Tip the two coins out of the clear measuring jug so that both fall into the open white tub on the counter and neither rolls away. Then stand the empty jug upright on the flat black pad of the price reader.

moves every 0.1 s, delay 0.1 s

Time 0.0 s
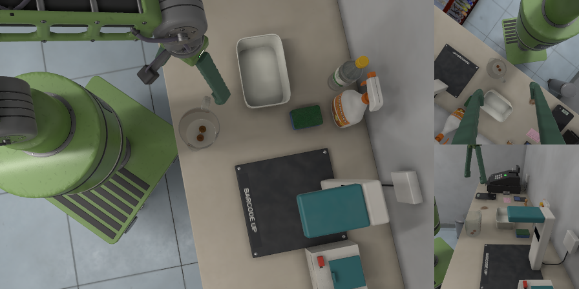C585 R485693308500600500417500556140e397576288

hold
R500505501498498500500
R499512503494495501500
R499519504491493502500
R499524505490491503500
R498526504488490503500
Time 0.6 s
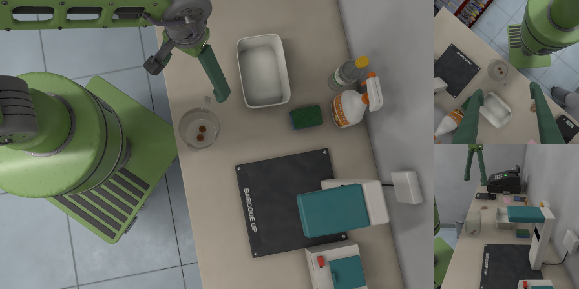C585 R485699309498599490413503549140e401577291

R497527504488489503500
R497528505488489503500
R498528504488489503500
R499528503488489503500
R499528502488489502500
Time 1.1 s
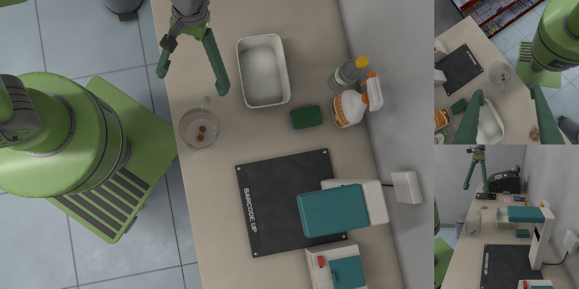C585 R484715312496594465404506528140e415581302

R498528502488489502500
R498527501488489503500
R499527500488489503500
R499526499488489502500
R499523498489490502500
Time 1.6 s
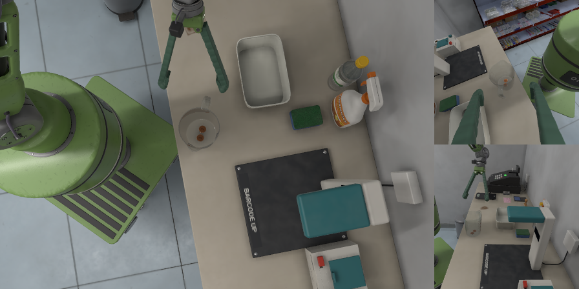C585 R483730312501582443400505505140e428591318

R500520497490491502500
R501516495491492502500
R501512494493493502500
R500507495495495501500
hold
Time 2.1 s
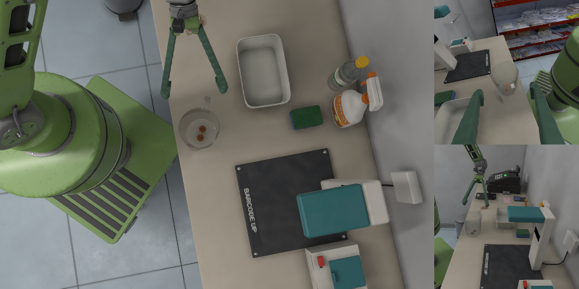C585 R483739310508571430401500489140e435601330

hold
hold
R501501498
R502508491500502500500
R503516483500503500500
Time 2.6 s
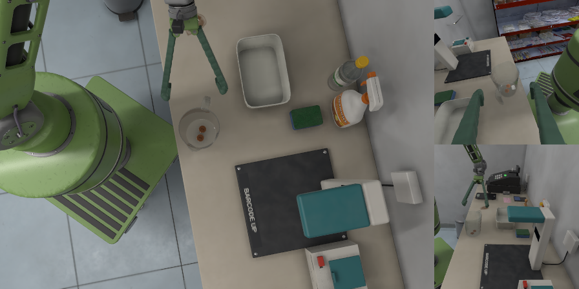C585 R483740309508571430401500489140e436602331

R506523478500504500500
R506526475501505500500
R504527473
R502526473
R501523477
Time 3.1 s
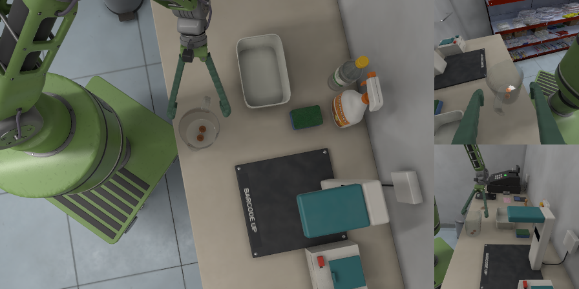C585 R486754295503571429400499496140e446608329

R501520480
R501516484
R501512488
R500506494
hold
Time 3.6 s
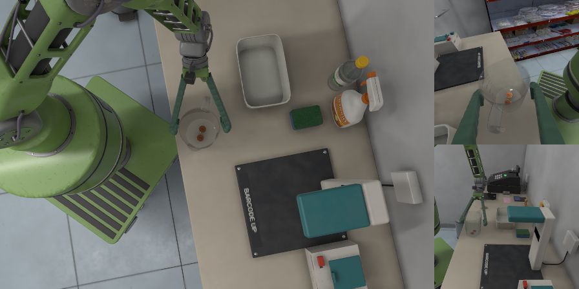C585 R486763286503571430400500495140e454614327

R500500500
R501500500500500500460
R501500500500500500460
R500500500500500500460
hold
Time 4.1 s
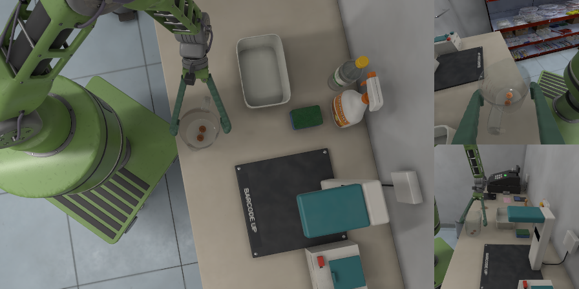C585 R486763286503571430400500495138e454614327

R500500500500500500460
R500500500500500500460
R500500500500500500490
R500500500500500500490
R500500500500500500490
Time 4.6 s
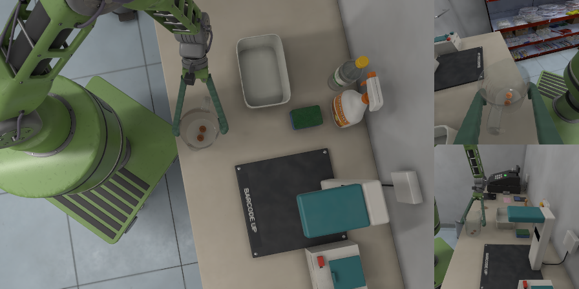C585 R486763286503571430400500495123e454614327

hold
R500499500
R500492500
R500483500
R500476500
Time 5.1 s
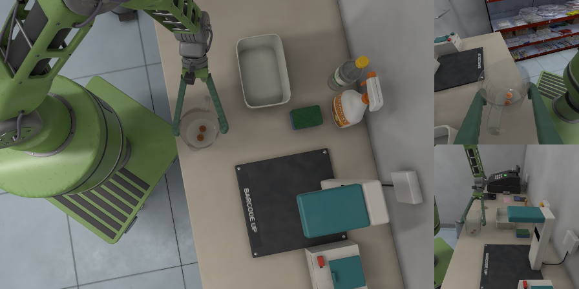C585 R486761286503571430400500495122e453613326

R500473500
R500473500
R499476500
R499485500
hold
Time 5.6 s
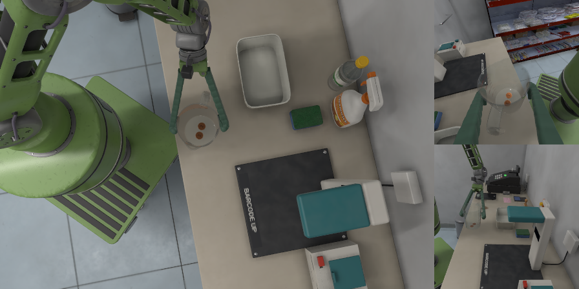C585 R486747286504571430400500495122e445603321

hold
hold
R504494504505501499500
R508488509510501498500
R512484513514502498500
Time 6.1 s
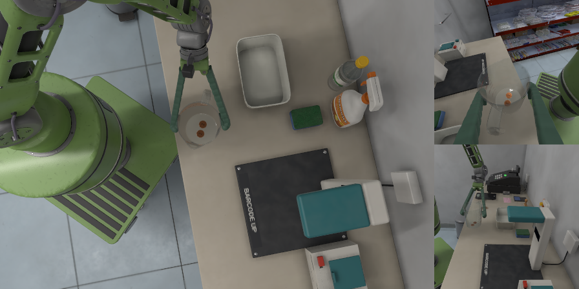C585 R488745287503574433400501496122e443601320

R515482517516502498500
R519483522517502498500
R521484526518502498500
R523485530518502497500
R525487532518502497500
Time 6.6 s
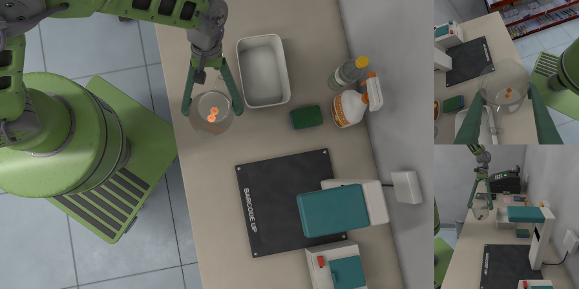C585 R497736299505591460400506501122e433590307

R526490534518502497500
R528493536519502497500
R529496537519502497500
R529498539519502497500
R529500540519502497500
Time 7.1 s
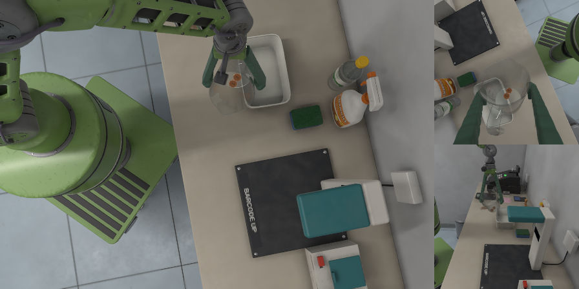C585 R512732319509599493401509508122e433589302

R528501539519502497500
R528501538519502497500
R527502538519502497500
R525504536519502497500
R523505534519502497500
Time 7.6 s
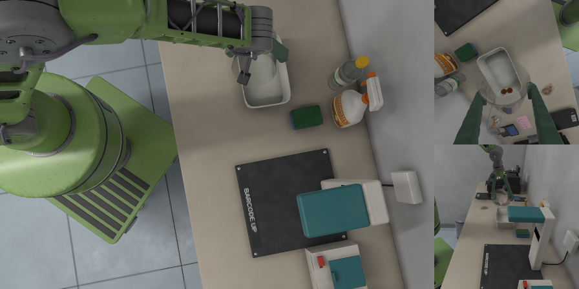C585 R528732340514595527402510515122e441594300

R522505531519502497500
R519507527519502497500
R517507522519503497500
R514506518519503497500
R510505513519502497500
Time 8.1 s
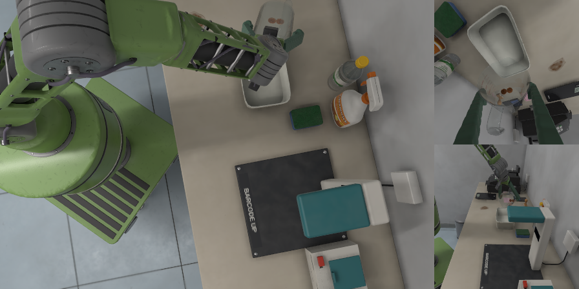C585 R540735355520580557403509523122e452602297

R506505508519502498500
R503504502519502498500
R501502499519502497500
R500500498517502498500
R500500497516502498500
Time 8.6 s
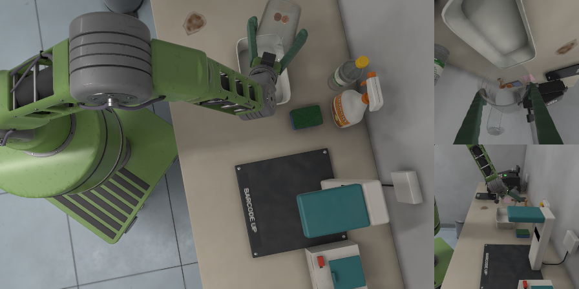C585 R543737358527554580404505529122e463612290

R500499496514502498500
R500499496513501498500
R500498496511501499500
R501499496510501499500
hold
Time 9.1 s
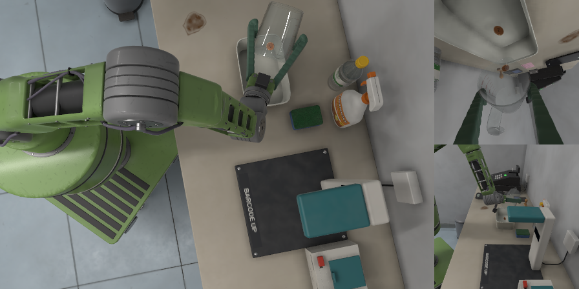C585 R543736355531533589405500532122e472623283

R499500500502500500500
hold
hold
hold
hold
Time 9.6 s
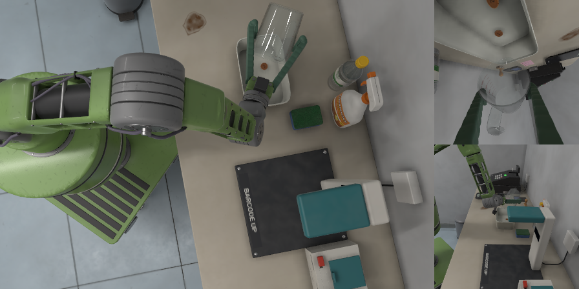C585 R543736355531529590405500532122e473626282

hold
hold
R500497500495499499500
R500494500490497498500
R498492497485496498500
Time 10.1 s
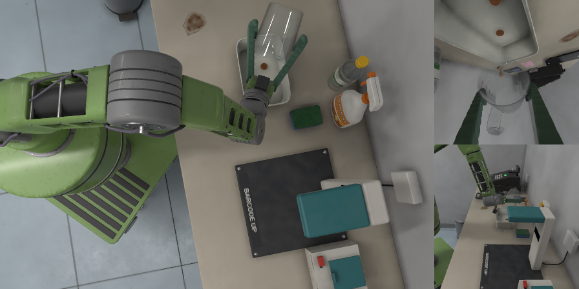C585 R543736355530533589405502531122e472625282

R497492493483496498500
R494493486483495498500
R492494480482495497500
R491496473482495497500
R489499468482495498500
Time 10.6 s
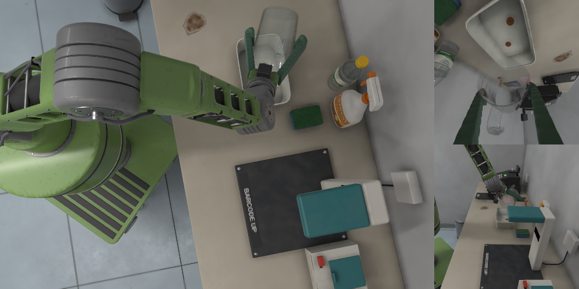C585 R540732348525559577403516520122e460609285

R489500463482495498500
R489501458482494498500
R488501454481494498500
R488501451481495498500
R490501448482495498500
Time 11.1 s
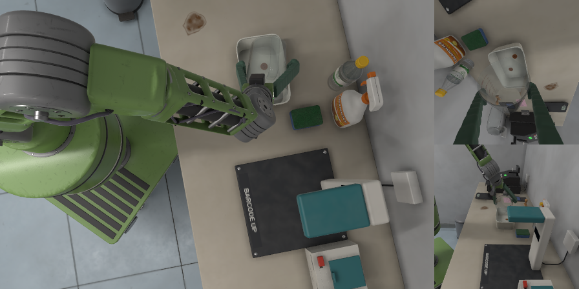C585 R534732325522581555403525503122e448598283

R492501446482495498500
R493502445482495498500
R495502445481496498500
R498503445481496498500
R500505446482495498500
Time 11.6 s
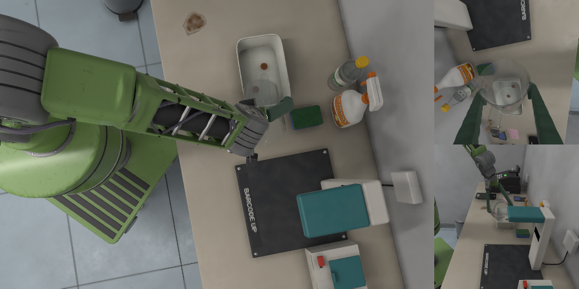C585 R530733295523593527405528485122e440592280

R502508446482495498500
R504509445482496498500
R507511446481496498500
R509513447481496498500
R511515449481496497500
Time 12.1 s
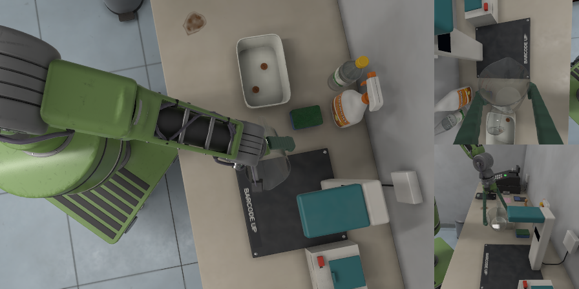C585 R533737265526597498409524468122e440592277

R511515452481495497500
R511514459482496497500
R511514465484496497500
R510514470484496498500
R509514473484497498500
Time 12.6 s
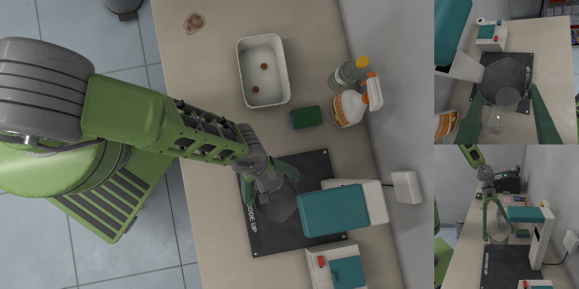C585 R539745242532590471413516453122e448598275

R510514475484497497500
R509515477483496497500
R509516479483495497500
R507516485485496497500
R504516491488497498500
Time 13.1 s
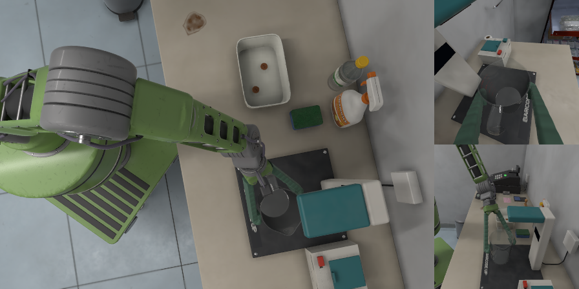C585 R544753229539576449418504443122e459607277

R502516496492498499500
R500516499
R499510500
hold
hold
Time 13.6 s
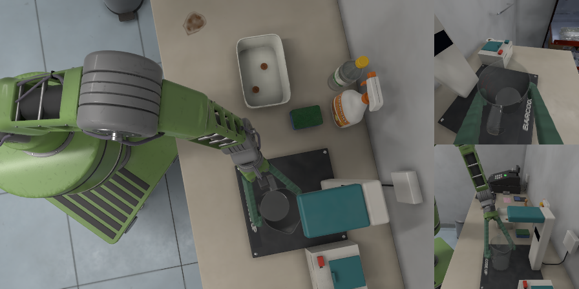C585 R545760228541571443419500441122e466616279

R500501499500500500500
hold
R500502500500500500518
hold
hold
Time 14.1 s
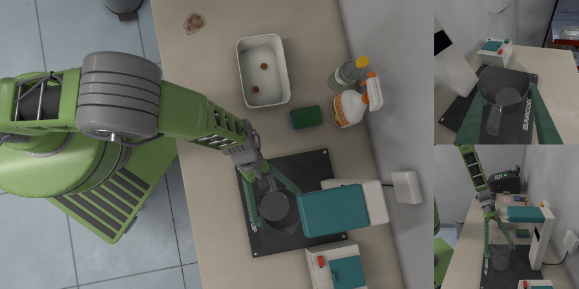C585 R545760228541571443419500441122e466616278

hold
hold
hold
hold
hold
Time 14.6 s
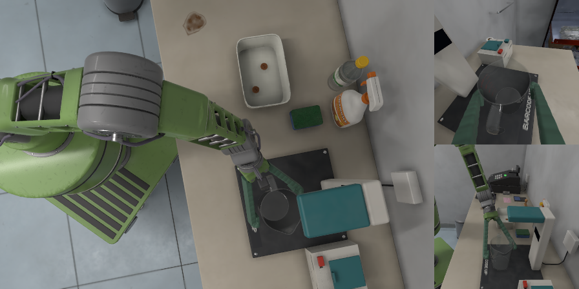C585 R545760228541571443419500441140e466616278

R499498500
R495492506
R491484512
R487478517
R485475521
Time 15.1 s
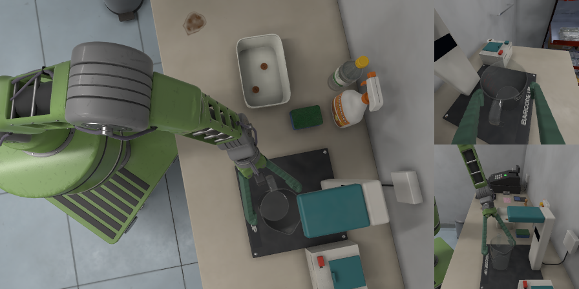C585 R542755231542571443419500441140e463613280

R483472524
R482470525
R483471523
R484474521
R486477518
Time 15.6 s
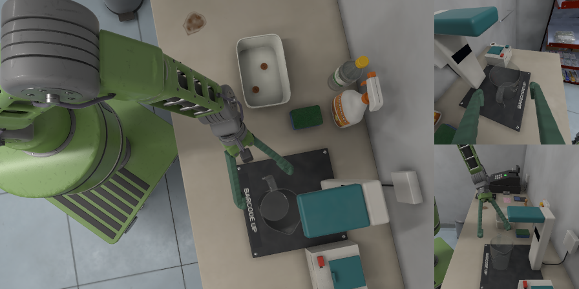C585 R532739244542571443419500441140e450599288

R489481515
R494490508
R498498503
R500500500
hold
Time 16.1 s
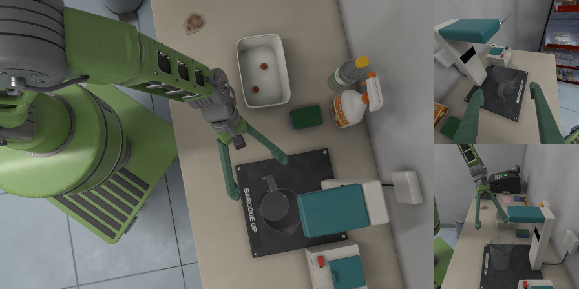C585 R528733250541571443419500441140e442593291

hold
hold
hold
hold
hold
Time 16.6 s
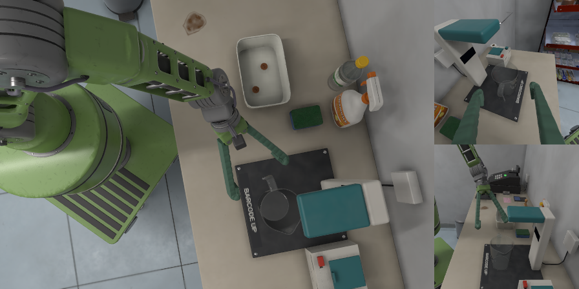C585 R528733250541571443419500441140e442593291

hold
hold
hold
hold
hold
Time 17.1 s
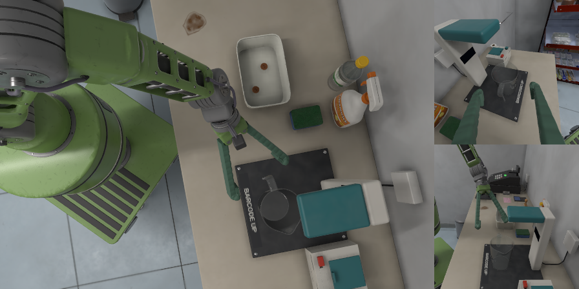C585 R528733250541571443419500441140e442593291

done
